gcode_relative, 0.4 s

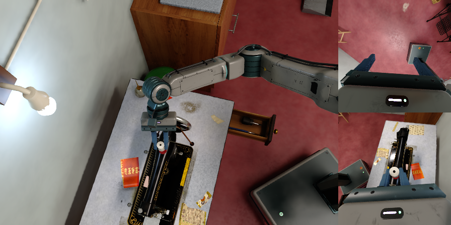R 582 -493 377, 32 55 -77, 86 -50 1, 24. L 440 619 664, 0 0 -100, 0 -100 0, 110. Camera 603 -217 1395, -9 -34 -94, -87 48 -9

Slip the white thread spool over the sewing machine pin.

T1 G91 G1 X0.1 Y0.2 Z-9.6 A0.0 B0.0 C0.0 S14.1
